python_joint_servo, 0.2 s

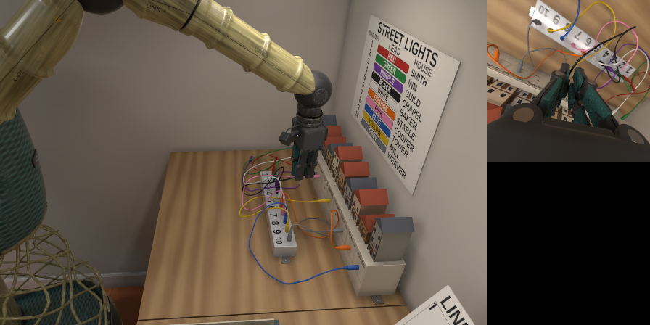R joints 136 3 -1 80 0 -55 -2, 879 -268 185, 2 2 -100, 1 100 2, 10. Torso joints 558. Base. Camera 483 -939 718, 27 79 -55, 95 -32 1
arm.servo_j([2.375, 0.060, -0.024, 1.394, -0.007, -0.961, -0.042])
arm.gripper.move(0.010)
torso.move(0.558)
base.move(0.000, 0.000, 0.000)

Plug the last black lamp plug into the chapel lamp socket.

arm.servo_j([2.326, 0.076, -0.082, 1.376, 0.020, -0.922, 0.044])
arm.gripper.move(0.000)
